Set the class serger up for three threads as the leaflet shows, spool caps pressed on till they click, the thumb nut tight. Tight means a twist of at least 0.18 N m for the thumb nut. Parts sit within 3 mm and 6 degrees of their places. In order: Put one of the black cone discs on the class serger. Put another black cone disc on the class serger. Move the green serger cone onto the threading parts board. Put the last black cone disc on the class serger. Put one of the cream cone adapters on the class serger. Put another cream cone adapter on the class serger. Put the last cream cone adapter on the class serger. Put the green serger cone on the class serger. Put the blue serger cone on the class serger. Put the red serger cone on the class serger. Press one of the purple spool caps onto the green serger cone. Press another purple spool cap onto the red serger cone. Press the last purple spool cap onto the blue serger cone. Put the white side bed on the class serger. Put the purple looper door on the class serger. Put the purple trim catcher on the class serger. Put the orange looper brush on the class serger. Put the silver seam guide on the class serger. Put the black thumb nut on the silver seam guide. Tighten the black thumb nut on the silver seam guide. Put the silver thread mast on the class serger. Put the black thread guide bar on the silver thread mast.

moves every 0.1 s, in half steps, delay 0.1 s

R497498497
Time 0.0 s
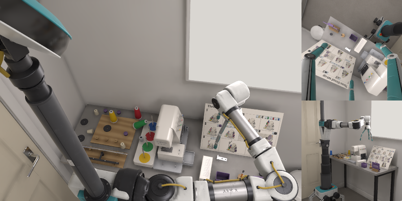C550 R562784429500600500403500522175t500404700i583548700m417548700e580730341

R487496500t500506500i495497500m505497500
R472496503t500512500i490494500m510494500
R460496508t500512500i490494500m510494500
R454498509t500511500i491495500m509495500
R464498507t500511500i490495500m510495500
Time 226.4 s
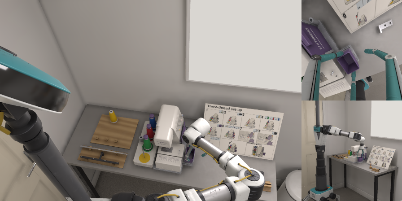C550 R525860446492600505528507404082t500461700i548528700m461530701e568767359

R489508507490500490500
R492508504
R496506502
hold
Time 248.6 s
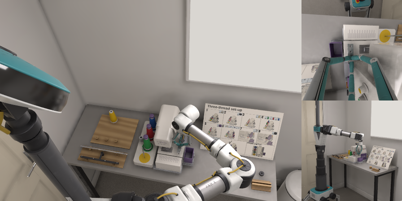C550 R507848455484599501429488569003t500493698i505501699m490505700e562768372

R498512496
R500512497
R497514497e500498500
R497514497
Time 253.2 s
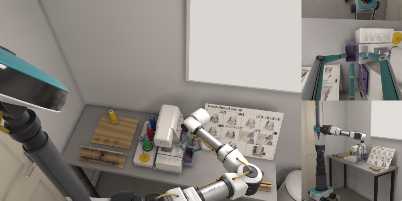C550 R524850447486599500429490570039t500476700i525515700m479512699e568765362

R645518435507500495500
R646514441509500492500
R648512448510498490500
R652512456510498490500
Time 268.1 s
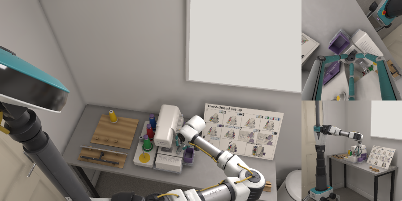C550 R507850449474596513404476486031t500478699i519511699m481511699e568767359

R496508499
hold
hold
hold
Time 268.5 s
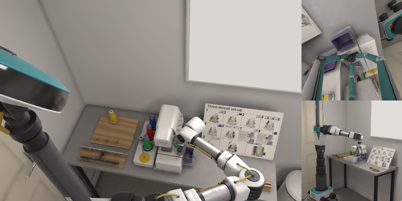C550 R506852449474596513409481462031t500478699i519511699m481511699e568767360

R497496500497508500500t500502500i498499500m502499500
R497496500494518501500t500504500i496498500m504498500
R497496500492532504500t500504500i496498500
R498496499487548507500t500501500i499499500m501500500
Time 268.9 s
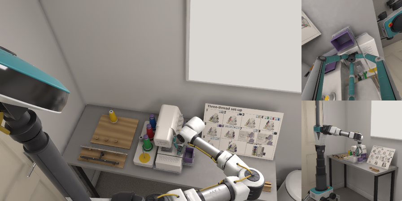C550 R506852449474596513407480468025t500481699i517510700m484509699e568767360

R497496497478576511500t500504498i493496497m505497498
R497496497473600514500t500507497i490495496m508496497
R497498497469616516500t500505499i493497498m505497499
R497498497466624516500t500506499i492497498m505496498
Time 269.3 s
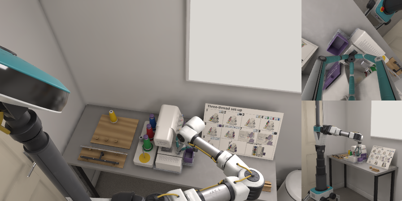C550 R506852449474596513405472513021t500482698i515508699m486508698e568767360

R497496497465626518500t500507498i490496497m507495498e500498500
R497498497465628518500t500509498i489494496m509494497
R497498497465626518500t500510497i487493495m510493496
R495498496465626518500t500512496i485492494m510492496
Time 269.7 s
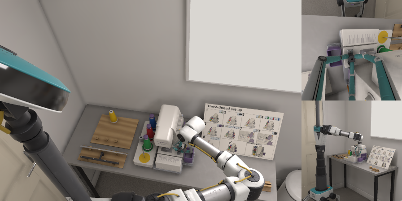C550 R507851449474596513441474576020t500482699i515508699m488509698e568768360

R495498496465626518500i484492494m509490496
R495498496466628519500t500512496
R493496497466628519500
R494496498466628519500m509491497e502500494
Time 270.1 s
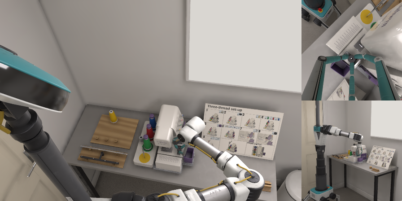C550 R507852449474596513510489599019t500482698i514508699m488508697e568769359

R494496498466626519500
R494496498466626519500
R494496498466626519500
R493496499465628521500
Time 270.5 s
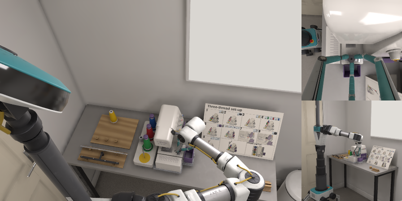C550 R507852449474596514573510568019t500482699i514508699m488508697e568769359

R493498499465628521500i486491494e500500500
R493498499466628519500
R493498499466628519500t500512496i488491494m510490497
R493500499468620518500
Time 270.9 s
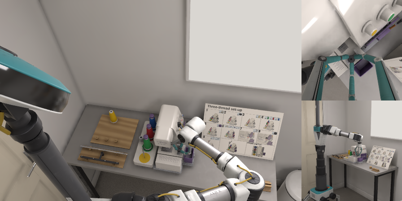C550 R507851449474596514597526499019t500483698i513508698m486508697e568769359

R493500499477586512500m511488496
R493502499487548507500i487492495m514491495
hold
hold
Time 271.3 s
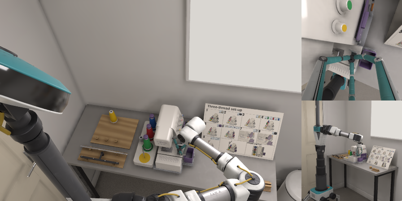C550 R507851449474596514583529453016t500488696i512508698m486509698e568770359

hold
hold
R494496498t500503500i493496498m507495498
R496492499503492500500t500499500i500500501m500500501
R497486497512456494500i501500500m499500500
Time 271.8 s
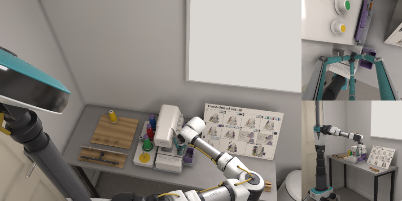C550 R507851449474596514582529451017t500488697i513508698m486510698e568770359

R498484496524414489500t500498500i501500500m499500500
R498484496532382482500t500498500i501500499m499500499
R500490497535370482500e503486500
R500494497536366481500t500497501i503501500m498501500
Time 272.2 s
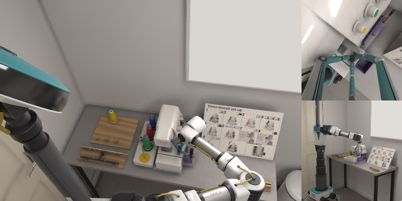C550 R507849449474596514596527498020t500486696i514509698m485511698e568769358

R500498500536364481500t500495502i504502501m498500501
R498498499536364481500t500494502m497500501
R497498497536364481500i502501501
R497498497536364481500t500497501
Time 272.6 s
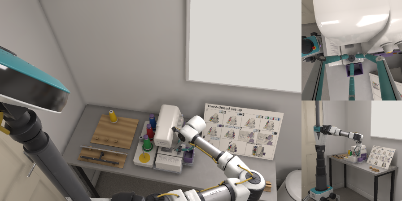C550 R507849449474596513571510570029t500480698i518511699m482511699e568768358

R497498497536364481500i501500500
R498498499536364481500
R498496499536364481500e502492501
R498496499536364481500
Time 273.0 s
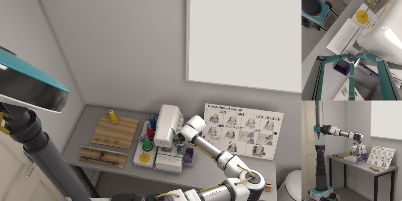C550 R507849449474596513501487599031t500478699i519511699m481511699e568768359

R498496499536366481500
R497498497535366482500
R497498497536364481500
R497498497536364481500
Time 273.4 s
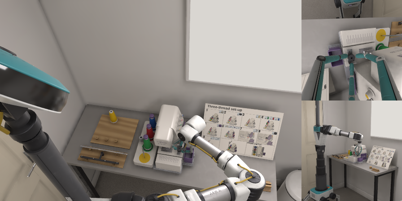C550 R507849449474596513431472567031t500478699i519511699m481511699e568767359

R497498497538364482500e501492498
R496504499536364481500
R494510501535372482500
R494514501526408487500
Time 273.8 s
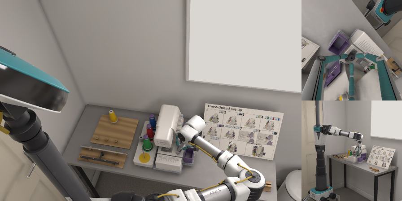C550 R507849449474596513403475494031t500478699i519511699m481511699e568766359

R494514501513450493500
R496508499
hold
hold
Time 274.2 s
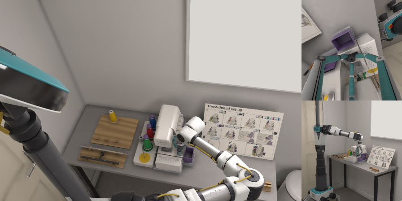C550 R506852449474596513409481463031t500478699i519511699m481511699e568767360

hold
R498496499500506500500t500502500i498499500m502499500
R500496497497516503500t500504500i496498500m504498500
R500496497493530505500t500504500
R500498497489548507500t500501500i498499500m502499500
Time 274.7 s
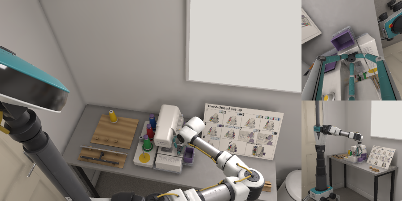C550 R506852449474596513408480465027t500480699i517510699m483510699e568767360

R497498497480574509500t500506498i492495497m508495497
R497498497473600514500t500511497i486492495m514491495
R497498497468616518500t500513496i483491494m516490494e500500500
R497498497466624516500
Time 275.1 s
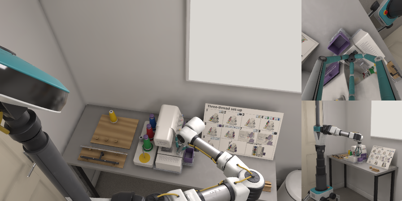C550 R506852449474596514404474503021t500483699i515508699m486508699e568768359

R497496497465626518500t500511496i485493494m512492495
R495496496465626518500t500512496i482492493m513491494
R495496496466628519500m513491495
R494496498466628519500m511491496
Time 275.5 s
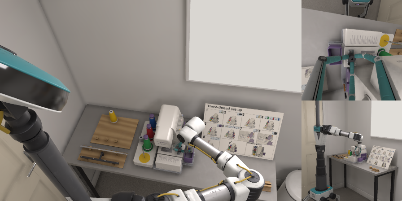C550 R507852449475596513433473569020t500483698i516507699m488509698e568768359

R494496498466628519500i480493492m510490496e500500500
R493496499465626521500
R493496499465626521500m509490497
R493496499465626521500
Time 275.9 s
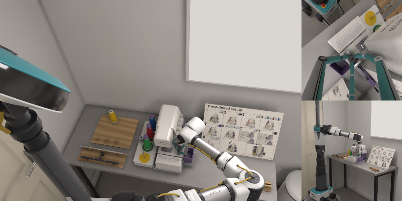C550 R507852449475596513499486599019t500483698i516507700m488508697e568769359

R493494499466628519500
R493496499466628519500
R493496499466628519500m511493497e500498500
R494496501466626519500
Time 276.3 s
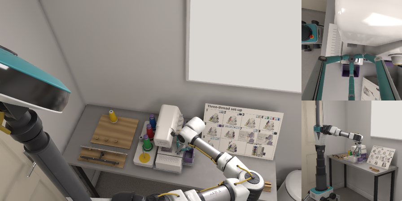C550 R507852449475596513566507575019t500483698i515508699m487507697e568770359

R494496501466626519500m513494498
R496496502466626519500
R496498502466628519500
R497500500468622518500i483492493m515492495
